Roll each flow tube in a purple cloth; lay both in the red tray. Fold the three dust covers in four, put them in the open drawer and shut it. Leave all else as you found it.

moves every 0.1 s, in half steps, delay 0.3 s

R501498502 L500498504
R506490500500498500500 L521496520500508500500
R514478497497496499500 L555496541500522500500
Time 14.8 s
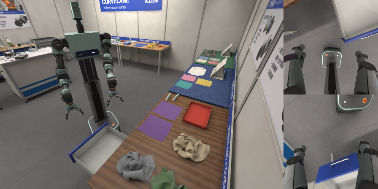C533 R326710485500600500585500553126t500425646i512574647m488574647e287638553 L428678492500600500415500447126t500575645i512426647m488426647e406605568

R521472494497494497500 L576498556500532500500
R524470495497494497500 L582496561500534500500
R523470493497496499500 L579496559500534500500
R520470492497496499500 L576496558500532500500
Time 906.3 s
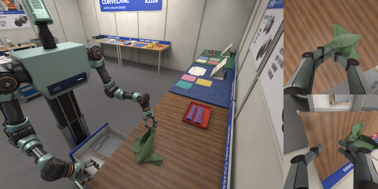C533 R422690342547582533540447575040t500471646i512528647m488528647e328635367 L511677411525592469410510457000t500507647i512494646m488492648e431634475

hold
L498498501
hold
hold
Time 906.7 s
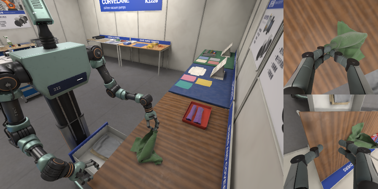C533 R422690342547582533540447575040t500471646i512528647m488528647e328635367 L515681414525592471411510456000t500507647i512494646m488492648e434633475

hold
hold
hold
hold
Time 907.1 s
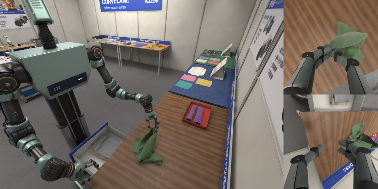C533 R422690342547582533540447575040t500471646i512528647m488528647e328635367 L515681414525592471411510456000t500507647i512494646m488492648e434633475

R506492489500512506500t500496500i500503500m500504500 L501506504499500503500
R513486478499524513500i500504500 L505514509497500503500
R518482474496526517500 L511516511495498504500
R518482474496526517500m500502500 L511516511493498505500
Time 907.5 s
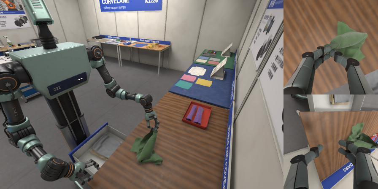C533 R422690342547582532541447574040t500471646i512528647m488528647e328635367 L515682414525592471411510456000t500507647i512494646m488492648e434633475

R518484474496526517500 L508516510493500505500
R518484474496524517500 L506516510495500504500
R516484475498524516500 L505516509495500504500
R515484473498526516500 L507516508495500504500
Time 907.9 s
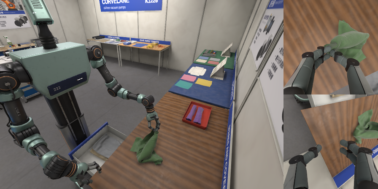C533 R426687336542588522561455565047t500467646i512532647m488532647e334636367 L517686415522592467411505455000t500507647i512494646m488492648e437632477

R516484475496526517500 L508516510495498504500
R518484474496526517500 L508516510495498504500
R518482474498526516500 L508516510495500504500
R518484474498524516500 L508514510494500502500
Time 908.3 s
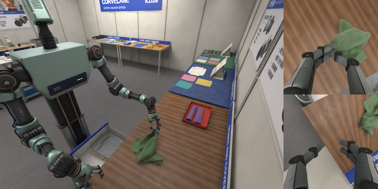C533 R430684329534593512578465552047t500467646i512532647m488532647e343636367 L519690417519591464411500455000t500507647i512494646m488492648e440631479

R518484474496524517500 L506514510494498502500
R515484473496526517500 L505516509495498504500
R515484473496526517500 L507516508495500504500
R517484472496524517500 L507514508495500504500
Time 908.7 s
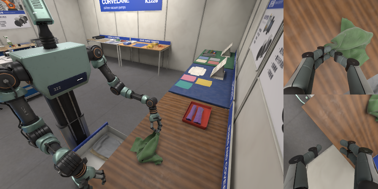C533 R434681323523597505590477537047t500467646i512532647m488532647e354635365 L521694419516590461411496454000t500507647i512494646m488492648e442630480

R517484472497524514500 L508514510495500504500
R516484475497524514500 L506514510495500504500
R509490486497514510500 L502508506
hold
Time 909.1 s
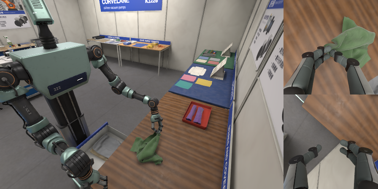C533 R438678317511599499598490519047t500467646i512532647m488532647e365632363 L523698421513589457412491454000t500507647i512494646m488492648e445628480

R496498500
hold
hold
hold
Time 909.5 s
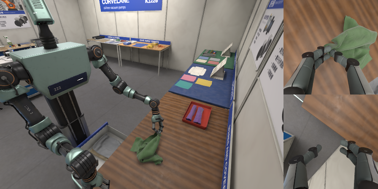C533 R440676314504600497599496510047t500467646i512532647m488532647e371630360 L524700422512589456412489454000t500507647i512494646m488492648e447627480

L500498500
R497500499
R497500499500502500500
hold
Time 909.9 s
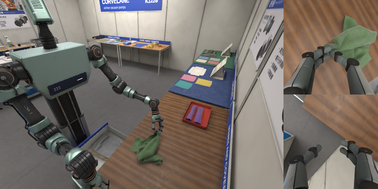C533 R439676314505600497599496511047t500467646i512532647m488532647e371630360 L524699422512589456412489454000t500507647i512494646m488492648e447627480

hold
hold
R498502501
R498510501e501508497 Le500510500
R496518501e501518497 L497496499e500520504
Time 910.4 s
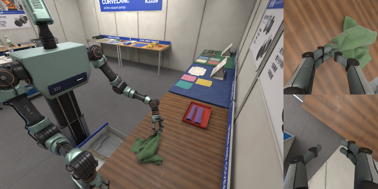C533 R439677314505600497599496510047t500467646i512532647m488532647e371630360 L524699422512589456412489454000t500507647i512494646m488492648e447627480

R496522501e501526497 Le500526506
R498526501e501530497 Le501530508
R498532501e503534497 L498496501e502532510
R498536501e501536497 Le502536510
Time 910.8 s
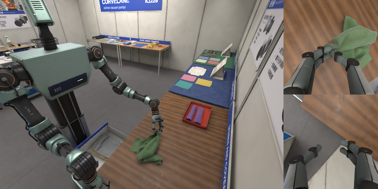C533 R439679314505600497599496510047t500467646i512532647m488532647e371632360 L524700422512589456412489454000t500507647i512494646m488492648e446630480

R498536501e501538497 Le504536509
R498536501e501538497 Le504536509
R497536499e501538497 Le505534509
R497534499e501534497 L498498501e505532507
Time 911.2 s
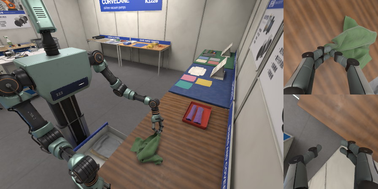C533 R439687314505600497599496510047t500467646i512532647m488532647e371639360 L524699422512589456412489454000t500507647i512494646m488492648e446637483

R498528501e501530497 L498498501e507528506
R498522501e501524497 Le505522502
R498516501e501518497 Le504516500
R496510501e501510497 L498498501
